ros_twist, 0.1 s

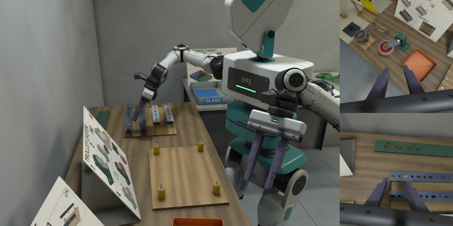R 400 -465 115, 39 -29 -88, -59 -81 0, 52. L 504 364 270, 48 13 -87, 26 -97 0, 43. Base. Camera 1032 738 728, -52 -75 -41, -82 58 -2

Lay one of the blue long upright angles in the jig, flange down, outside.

right_twist: {linear: {x: -0.066, y: -0.119, z: -0.005}, angular: {x: 0.07, y: 0.09, z: -1.12}}
right_gripper: {position: 0.052}
left_twist: {linear: {x: 0.000, y: 0.000, z: 0.000}, angular: {x: 0.00, y: 0.00, z: 0.00}}
left_gripper: {position: 0.043}
cmd_vel: {linear: {x: 0.000, y: 0.000}, angular: {z: 0.00}}
